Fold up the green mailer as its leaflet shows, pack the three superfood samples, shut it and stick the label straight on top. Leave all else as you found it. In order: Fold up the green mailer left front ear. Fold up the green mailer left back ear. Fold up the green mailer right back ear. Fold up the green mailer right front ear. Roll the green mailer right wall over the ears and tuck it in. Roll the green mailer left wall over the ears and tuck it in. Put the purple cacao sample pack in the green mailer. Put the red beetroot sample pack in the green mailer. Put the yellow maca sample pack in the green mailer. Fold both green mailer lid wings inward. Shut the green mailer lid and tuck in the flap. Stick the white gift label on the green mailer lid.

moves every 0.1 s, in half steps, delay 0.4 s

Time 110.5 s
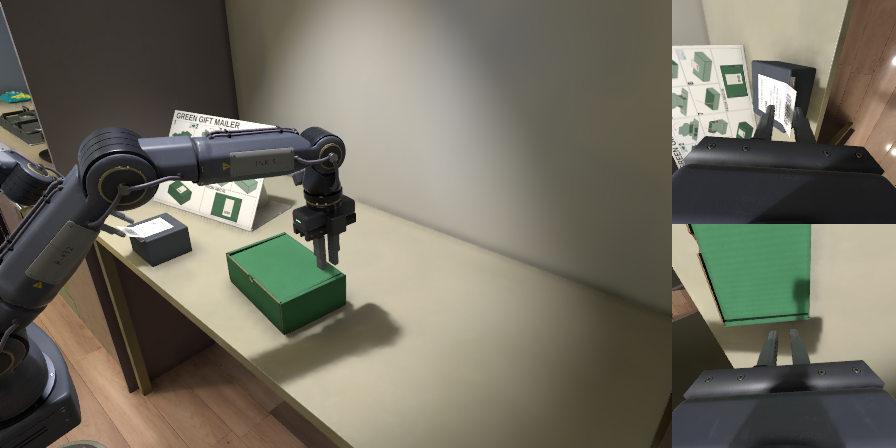C528 R495619434502600502579497561018e425553395 L372626489550571550450571450026e285531466

hold
L498496501
L497484499
L497468499
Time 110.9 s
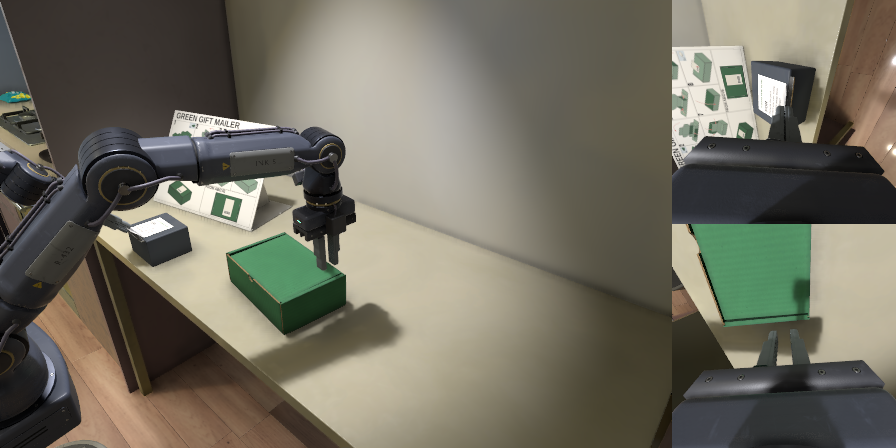C528 R495619434502600502579497561018e425553395 L372626489550571549450570450000e285531466

L497446499
L497426499
L498412501
L498408501
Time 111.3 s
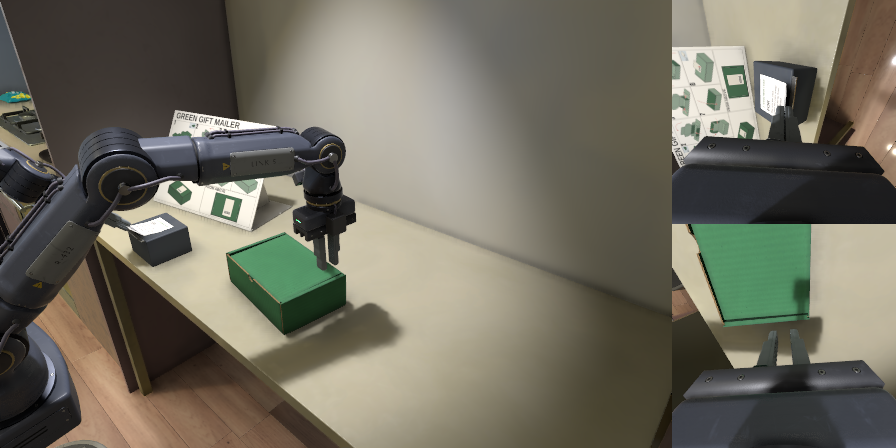C528 R495619434502600502579497561018e425553395 L372623489550571549449570450000e284531466

L497440499
hold
hold
hold
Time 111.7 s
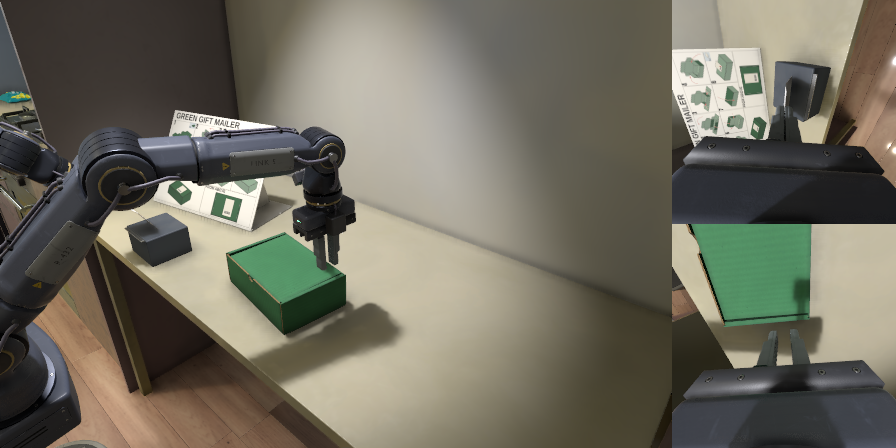C528 R495619434502600502579497561018e425553395 L372607489550571549450571450000e273531461

L497498499
L497498499
hold
R496496500
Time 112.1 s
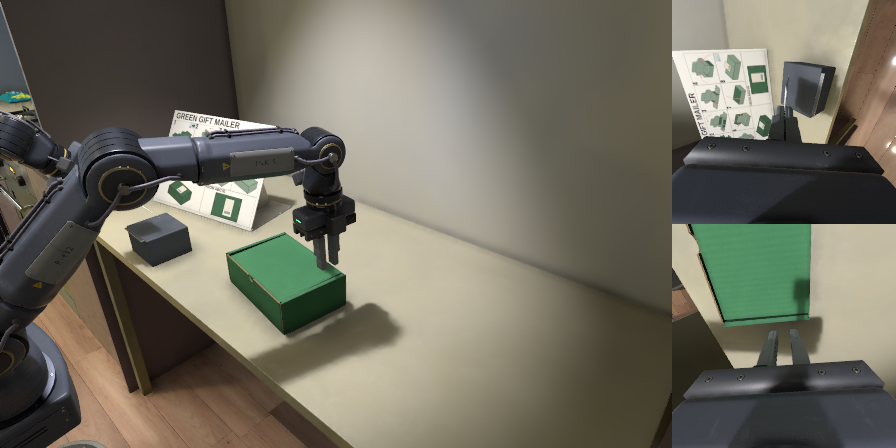C528 R495619434502600502579497561018e425553395 L372602489550571549449570450000e270531460

hold
hold
hold
hold
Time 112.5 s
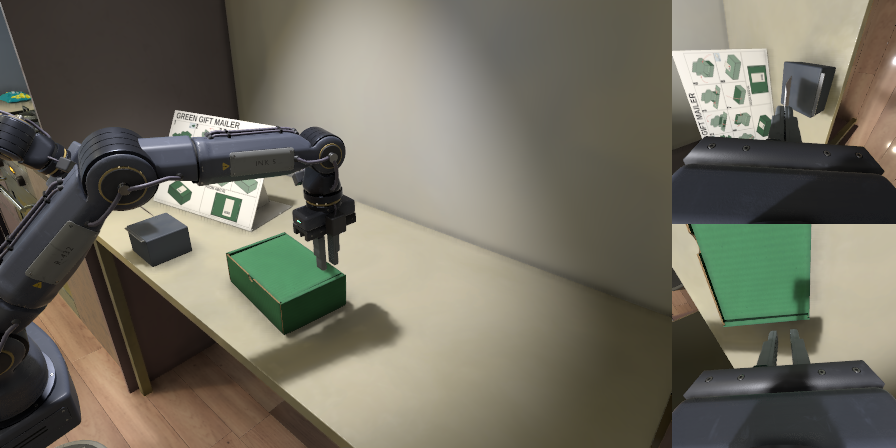C528 R495619434502600502579497561018e425553395 L372602489550571549449570450000e270531459

Re510506489
Re517510479
R499498498e516512477
Re517512479
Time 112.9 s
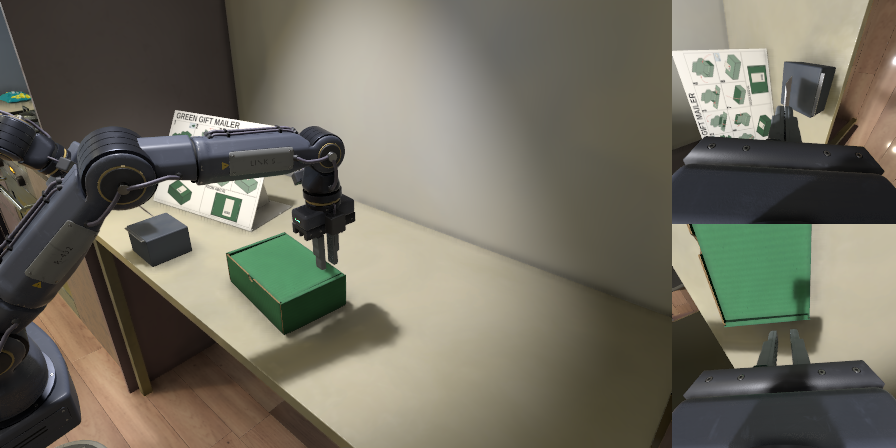C528 R494619434502600502579497561018e425553395 L372602489550571549449570450000e270531459

Re517512479
Re515512480
Re516514482
Re515514484
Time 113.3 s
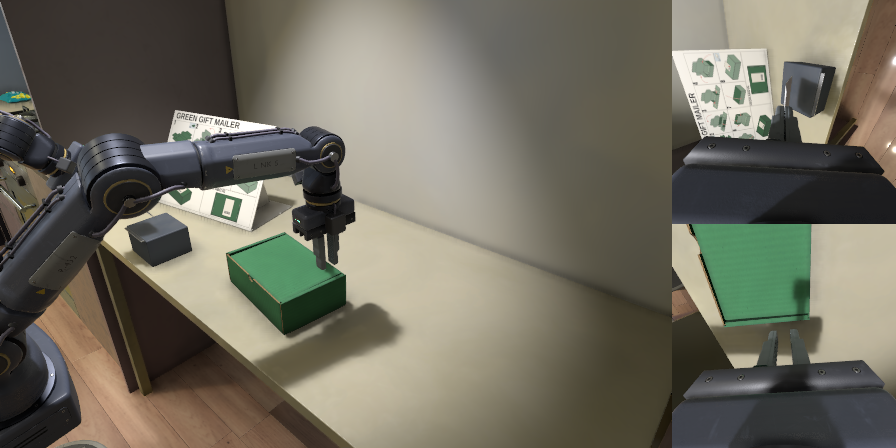C528 R494619434502600502579497561018e428555390 L372602489550571549449570450000e270531459

hold
hold
hold
L516494483
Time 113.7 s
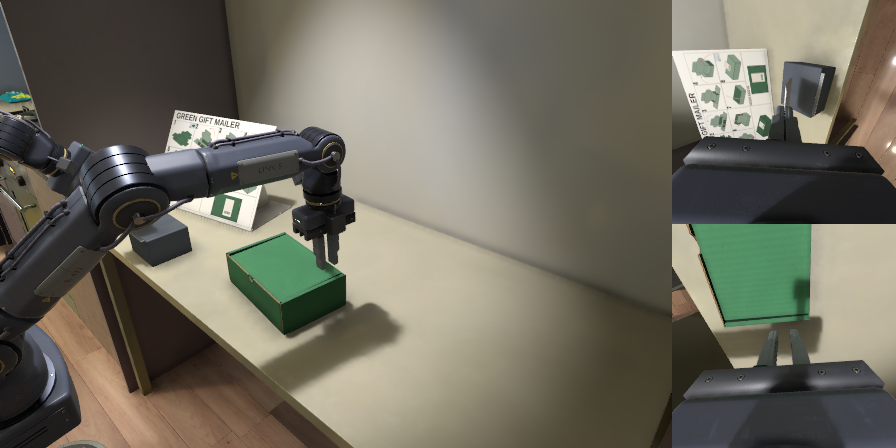C528 R494619434502600502579497561018e430557386 L372602489550571549449570450000e270531459

L540492468500502500500
L564494463
L583498465500502500500
L593502467502504499500
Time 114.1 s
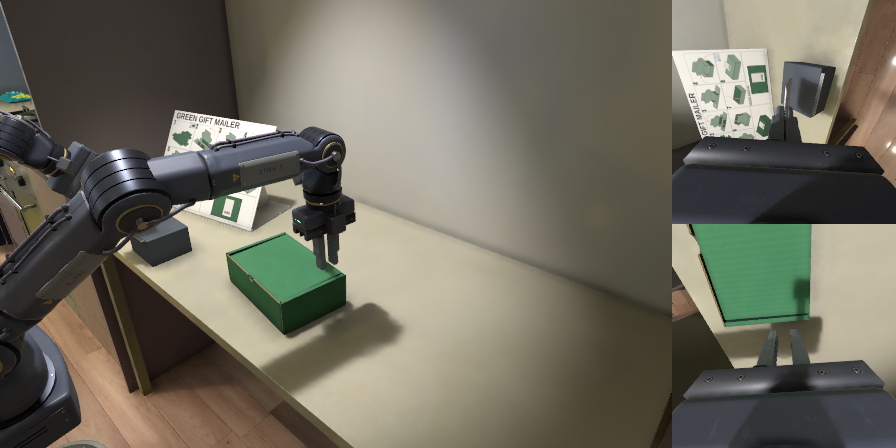C528 R494619434502600502579497561018e431558385 L374601487550571549450571450000e271531460

L593502467
L591500468499504498500
L594500469499504498500
L592502470
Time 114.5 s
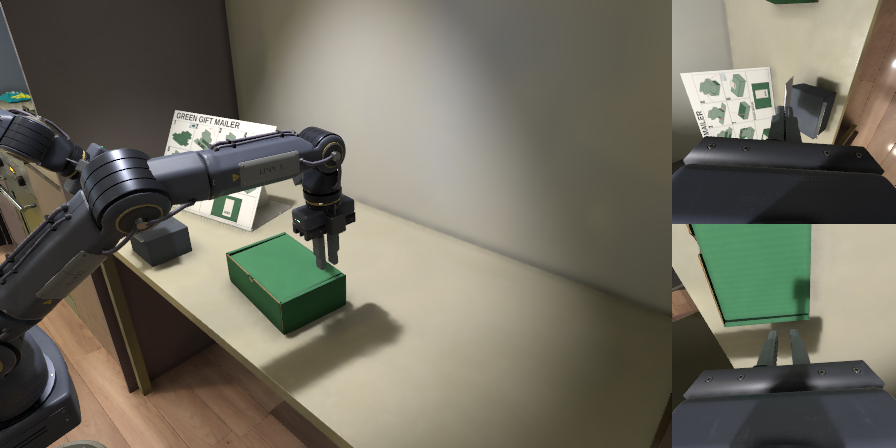C528 R495619434502600502579497561018e431558385 L391601480551571549448570452000e290531464

L594502469502504499500
L592500470
R497498499501500502500 L590500470499504498500
R497498499507500506500 L592500470499504498500
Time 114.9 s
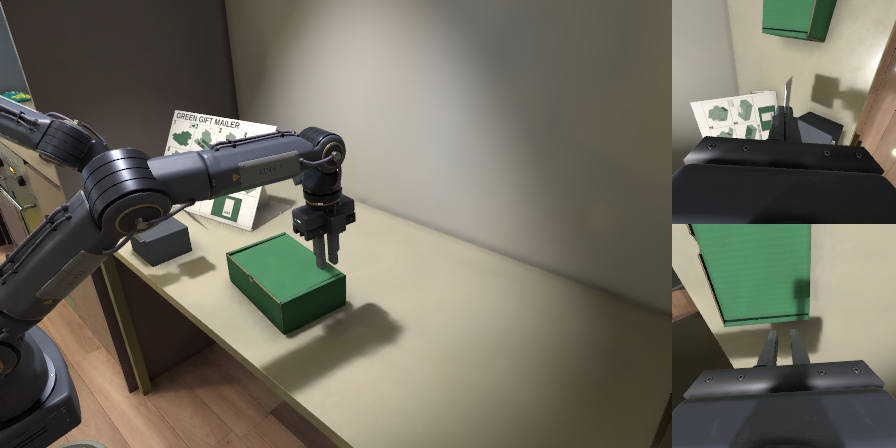C528 R494619434502600502579497561018e431558385 L410602474552571547447570452000e305534465

R497498499511500508500 L593500467499504498500
R497498499513500509500 L591500468501504497500
R496498500514500511500 L594500469502504499500
R497498499515500513500 L594500469502504499500
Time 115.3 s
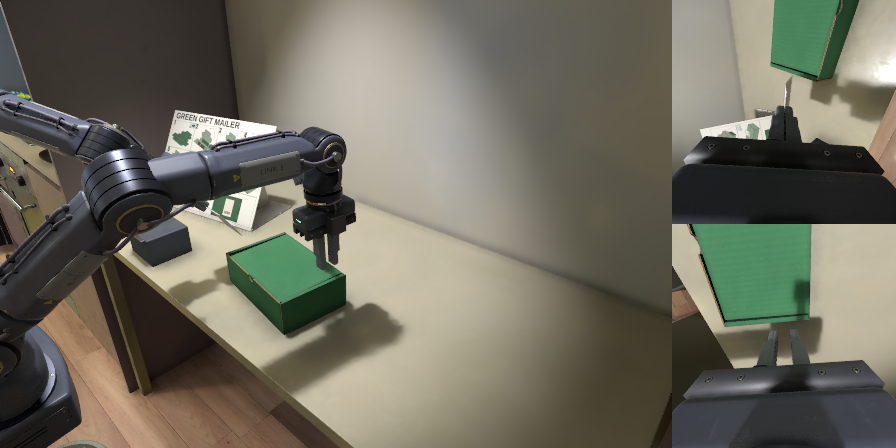C528 R495619434500600504579497561018e431558384 L434602466553571546446570454000e329543461

R497498499514500511500 L589504469499504498500
R497496499514500511500 L577516466
R496496500514500511500 L558530464501504497500
R497498499514500511500 L525538468
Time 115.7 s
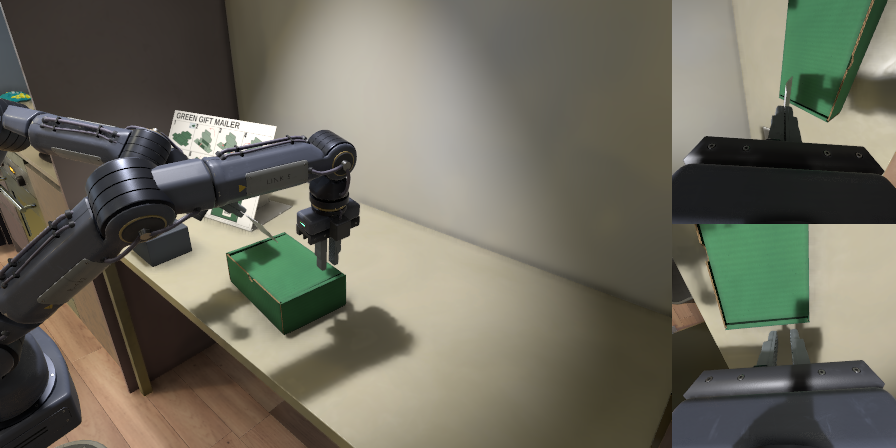C528 R494619434493599513579498561018e433560382 L452603460554571545445570455000e343552455

R495498503513500509500 L491538480501504497500
R485498514510500506500 L474546483
R474500530 L473552484e493490514
R467502542 L478546486
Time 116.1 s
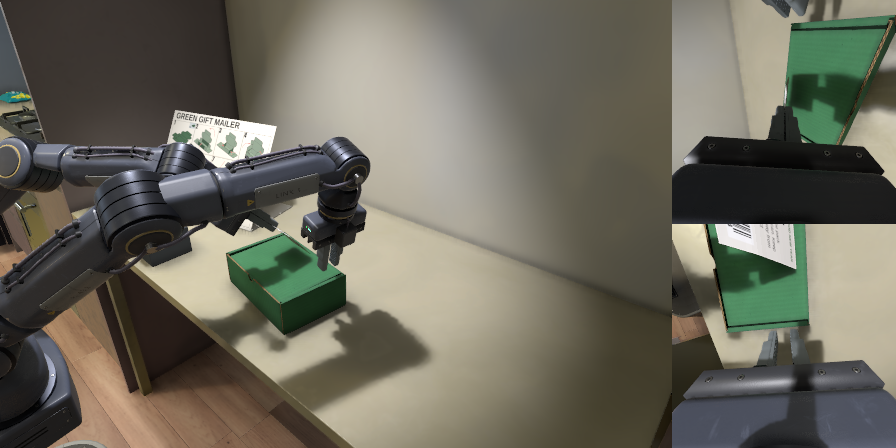C528 R495619434484596525580498561018e436564380 L468610451555571544444570457000e358569444

R460502550 L483540488
R456502552 L488528493
R454504553 L491522495
R454504553 L495510498
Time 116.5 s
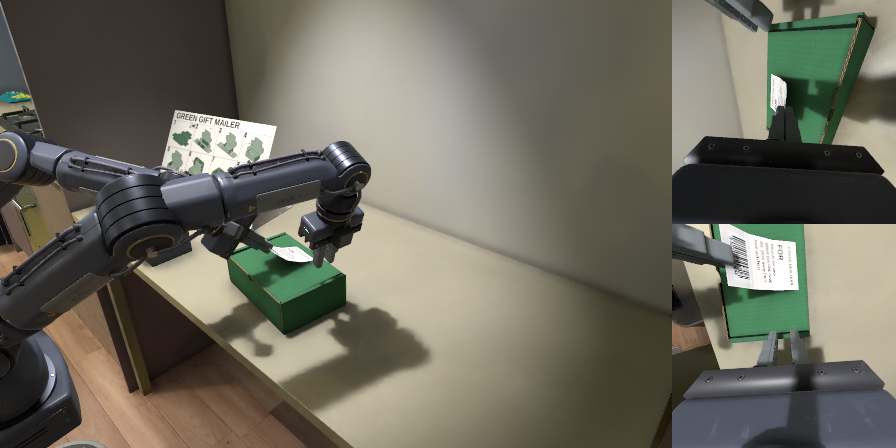C528 R490620440481594529580498560018e435563380 L463621448556570543444571457000e356566446

R458506551
R461516548
R466526541
R478530524
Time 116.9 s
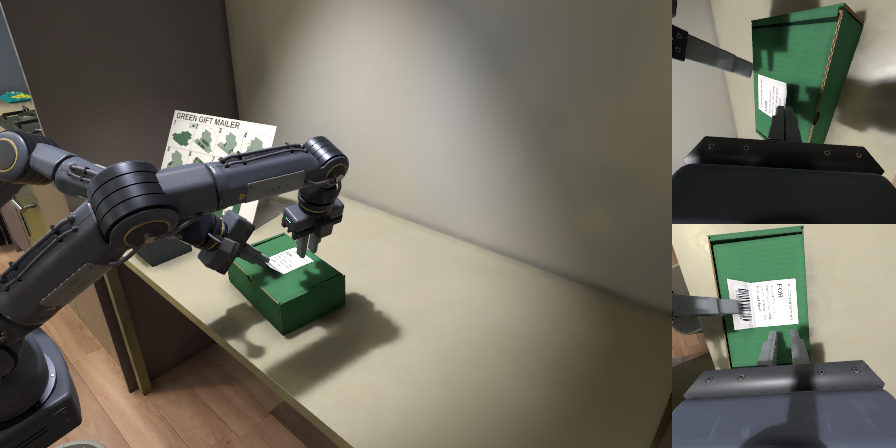C528 R481621451481594528580498560018e433560383 L462626447556570543444571457000e356566446

R492530506
R497526499
R496520497
R497510499
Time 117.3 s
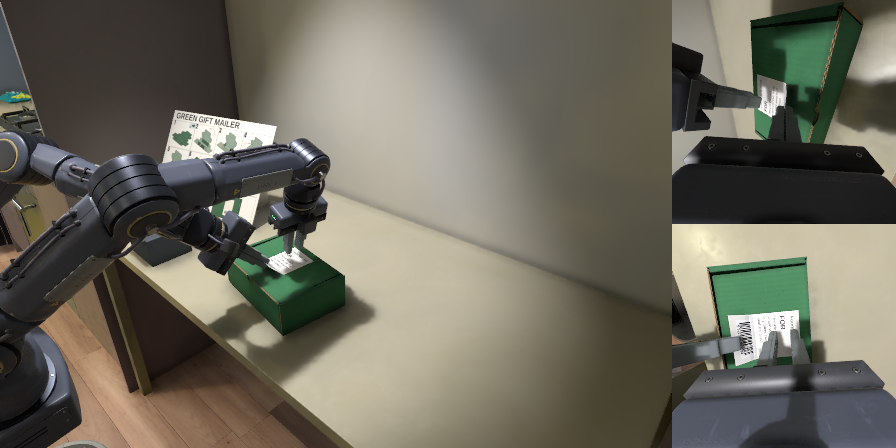C528 R474626460481594528580498560018e432560386 L462626447556571543444571457000e356566446

hold
hold
L496498502500500500514
hold
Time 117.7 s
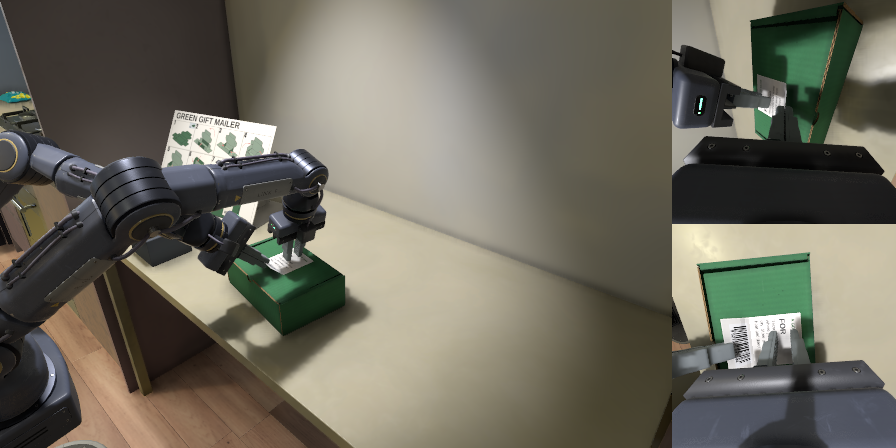C528 R474630460481594529580497560018e433561386 L462626447556571543444571457000e356566446

hold
hold
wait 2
R497498499 L489490496497500504500
R497478499 L476476487494500507500
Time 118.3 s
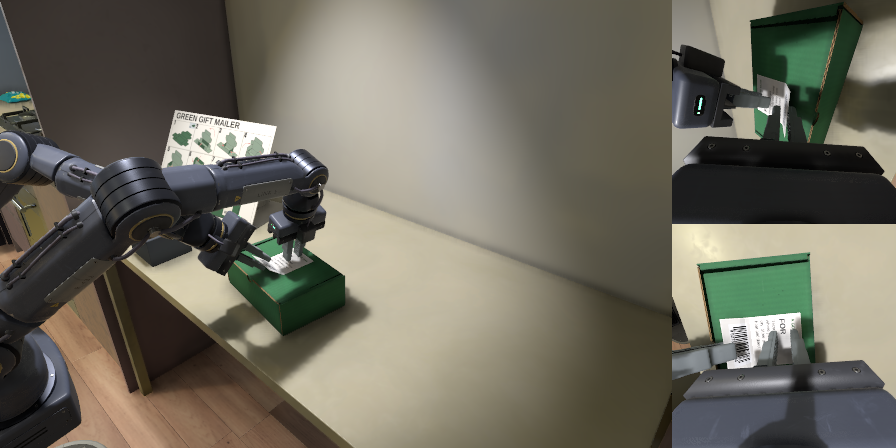C528 R474630460481594529580497560018e433561386 L462626447556571543444571457014e356566446

R489466492 L457464489492500511500
R473472480 L435458498490500511500
R456488468 L425462514491500513540
R445496460 L425466525491500513540
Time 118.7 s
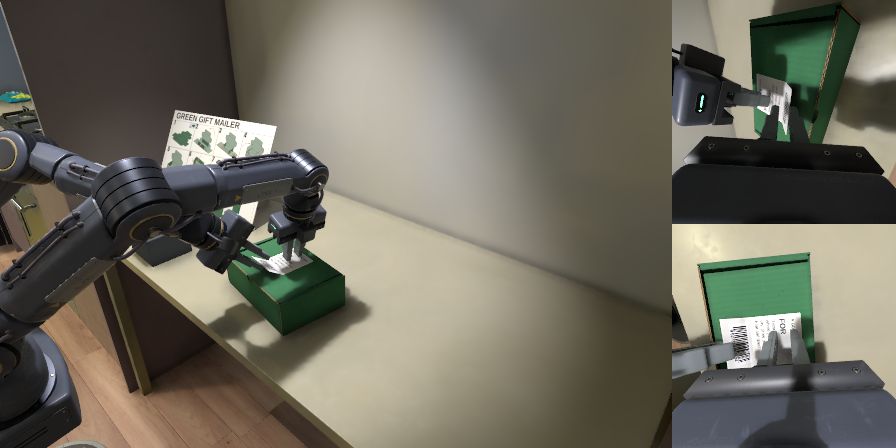C528 R474628460481594529580498560018e433561386 L460624446554573541442568456014e355564447

R450506464 L427472537491500513540
R473522480 L431478546491500513540
R489530492 L436482557491500513540
R496526497 L439484562490500511536
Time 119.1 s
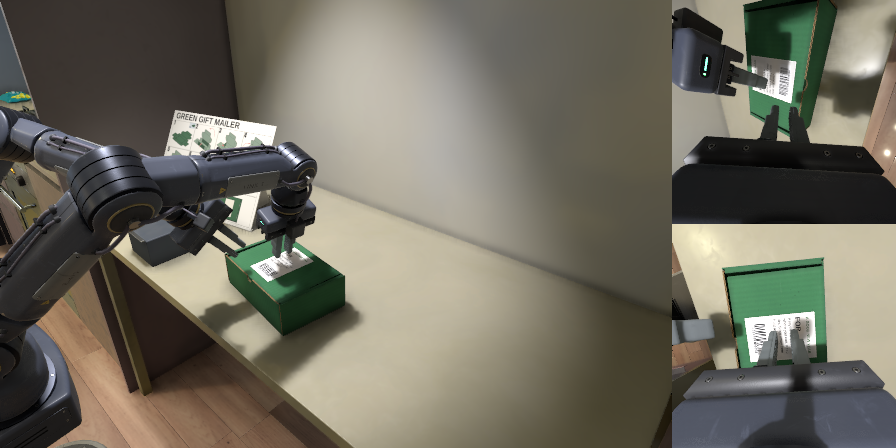C528 R468625455481594529580498560018e429555381 L447616447548580537437560452014e348556452

R498514501 L444484555490498511500
R497508499 L458488542491500513500e478500537
L476494525494500510500e492506526
L490498511
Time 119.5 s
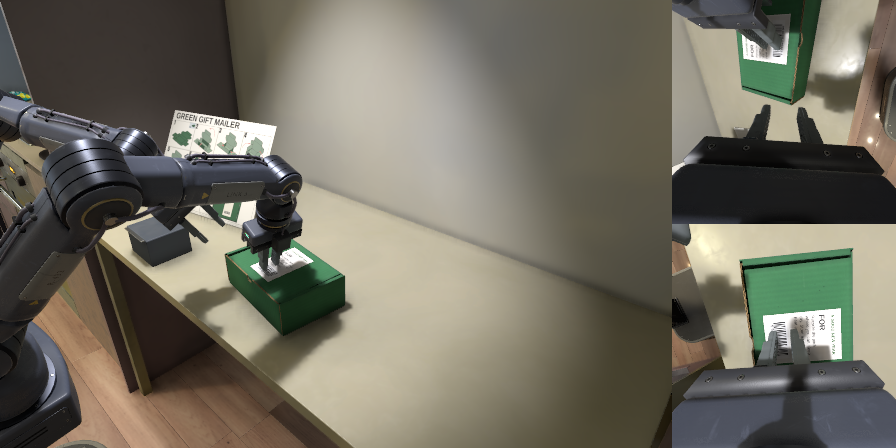C528 R463630451481594529580498560018e426552376 L433612458541586531431551448045e336549463

hold
L497498499
hold
hold
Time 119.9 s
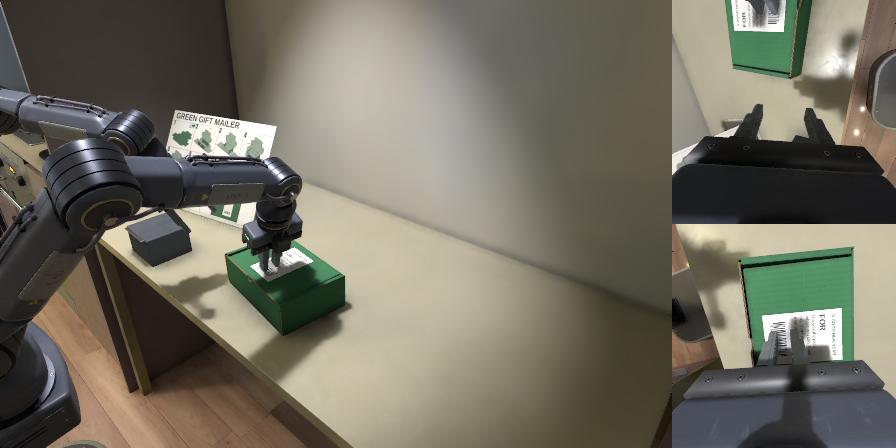C528 R463630451481594529580497560018e426552376 L425610466534590526428543445060e330547471

hold
R497486499
R498460496498500501540
R507436486500500500540
R518432467500500500540 L496496500500500500500
R534452446500500500533e495498476
R542472431e502504472
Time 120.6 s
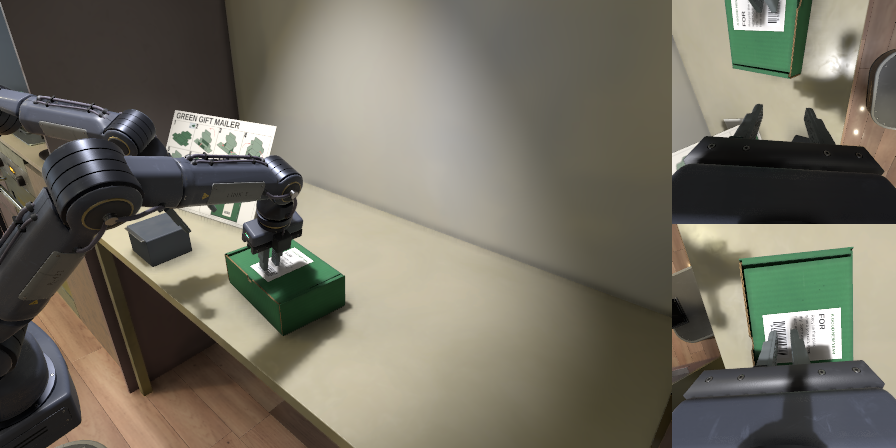C528 R463627451481594528580498560018e425551376 L425610466534590526428543445060e330547471

R546484425
R546486425
R548486424
R543486428
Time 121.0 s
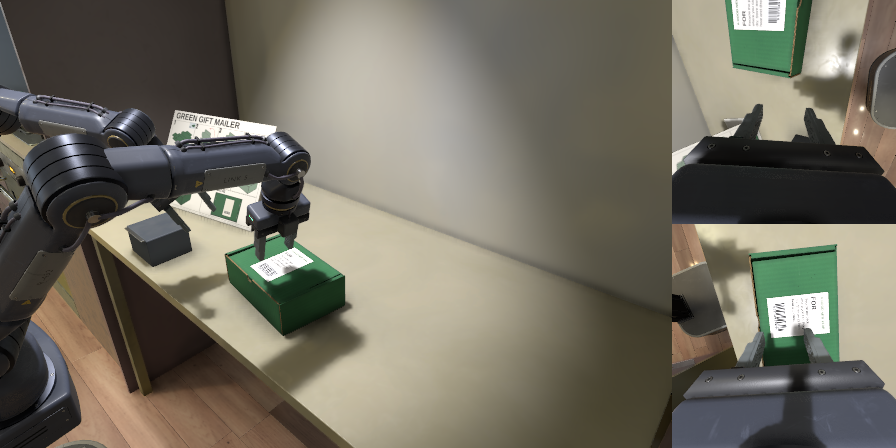C528 R469616442481594529580498560060e423549373 L425610466534591526428543445060e330547471

R538490440
R525494459
R511496477
hold
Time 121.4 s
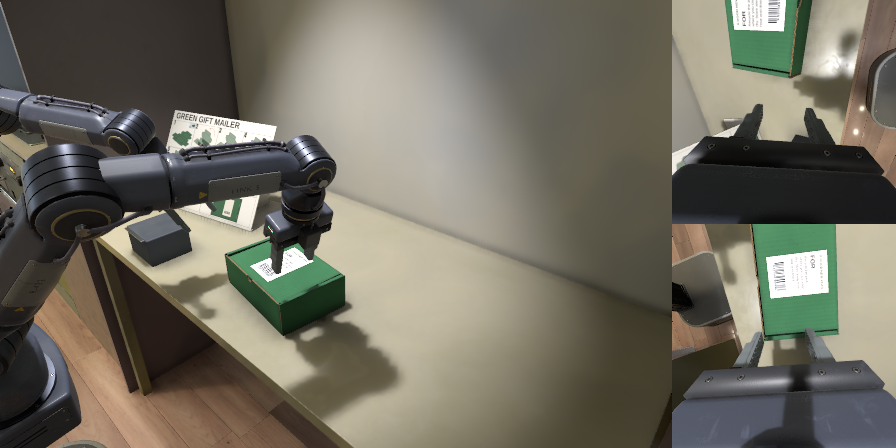C528 R481613423481594529580498560060e424551367 L425610466534591526428542445060e330547471

hold
hold
hold
hold
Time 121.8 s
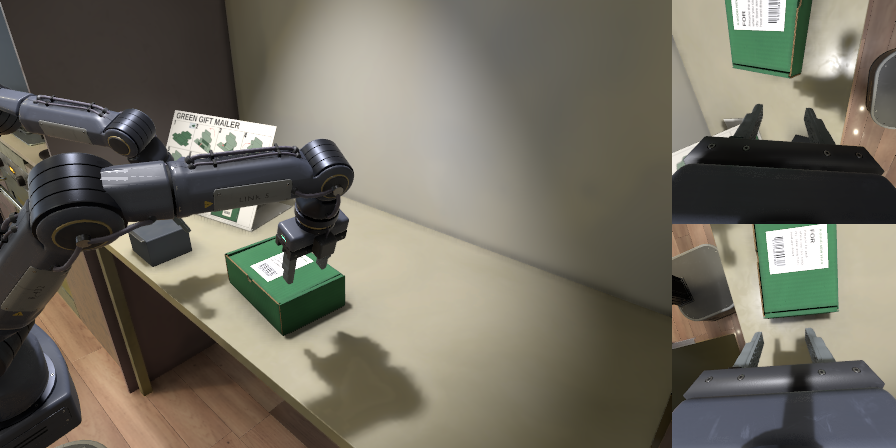C528 R485612417481594529580498560060e426553366 L425610466534591526428542445060e330547471

hold
hold
hold
hold
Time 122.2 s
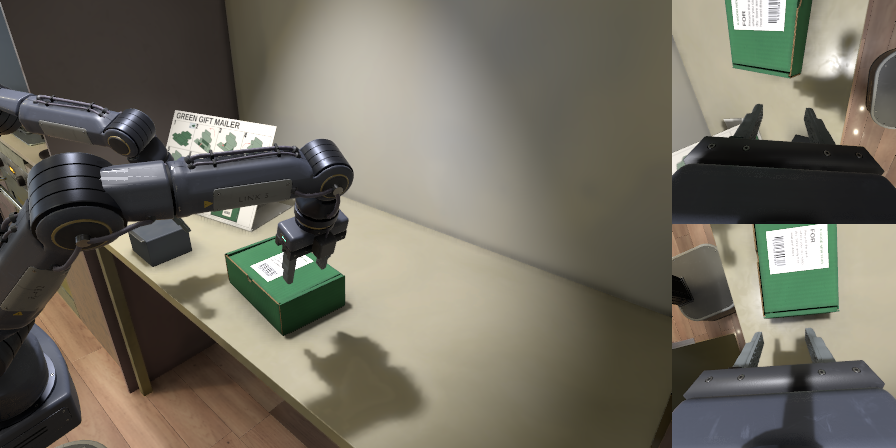C528 R485612418481594529580498560060e426553366 L425610466534591526428542445060e330547471

hold
hold
hold
hold
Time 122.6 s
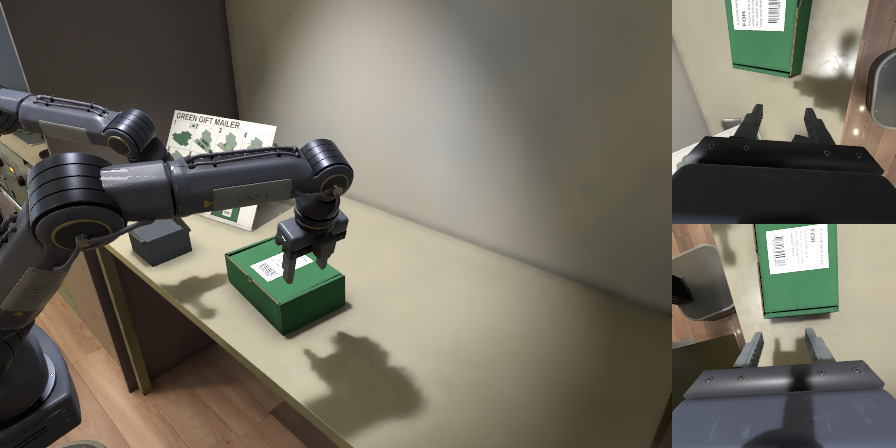C528 R485612418481594529580498560060e425552366 L425610466534591526428542445060e330547471

done
